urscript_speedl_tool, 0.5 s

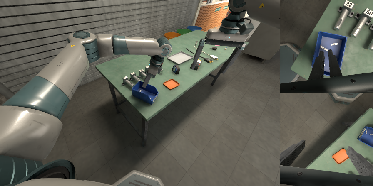R 337 291 452, 0 100 0, -97 0 25, 128. L 30 454 518, -31 95 6, 21 1 98, 13. Camera 568, 0 72 70, 100 0 0

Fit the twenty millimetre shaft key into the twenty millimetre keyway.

speedl(in_tool([0.000, 0.000, 0.000, 0.00, 0.00, 0.00]), a=5) # right
rq_move(0) # right
speedl(in_tool([-0.049, -0.022, 0.104, 0.01, 0.02, -0.06]), a=5) # left
rq_move(229) # left
